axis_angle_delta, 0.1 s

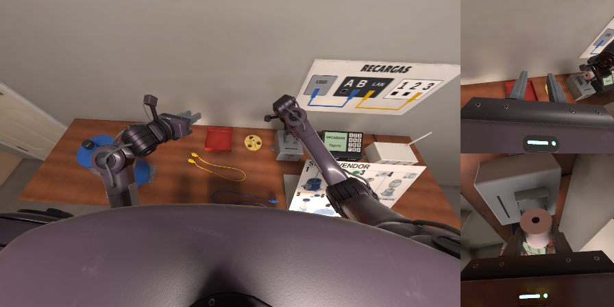R 591 -281 167, 13 -52 -84, 99 0 16, 46. L 491 159 352, 81 -42 -40, -37 -91 21, 34. Base. Camera 119 4 767, 48 3 -88, 6 -100 0

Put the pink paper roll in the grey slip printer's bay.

right position: 0.1 -0.2 -0.5; gripper: 3.6
left position: 0.1 0.0 0.0
base: 0.0 0.0 0.0
